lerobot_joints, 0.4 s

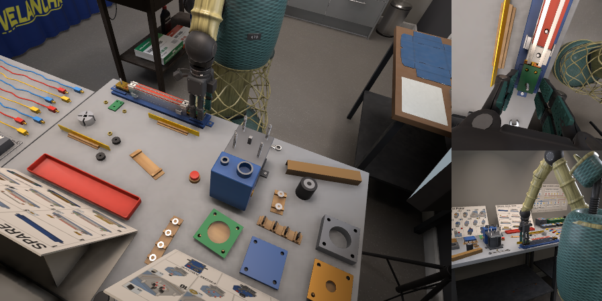R joints 155 -9 -12 130 26 -30 94, 555 -276 60, 0 0 -100, -82 57 0, 44. Torso joints 550. Base. Camera 1212 -364 668, -60 18 -78, 19 98 8
{"j1.pos": 155.3, "j2.pos": -8.5, "j3.pos": -12.2, "j4.pos": 129.9, "j5.pos": 25.8, "j6.pos": -30.0, "j7.pos": 94.1, "grip.pos": 40, "t1.pos": 550.2, "forward.pos": 0.0, "left.pos": 0.0, "turn_left.pos": 0.0}

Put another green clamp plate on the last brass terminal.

{"j1.pos": 159.8, "j2.pos": -6.2, "j3.pos": -17.0, "j4.pos": 130.0, "j5.pos": 20.4, "j6.pos": -34.1, "j7.pos": 88.6, "grip.pos": 34, "t1.pos": 550.2, "forward.pos": 0.1, "left.pos": 0.0, "turn_left.pos": 0.0}
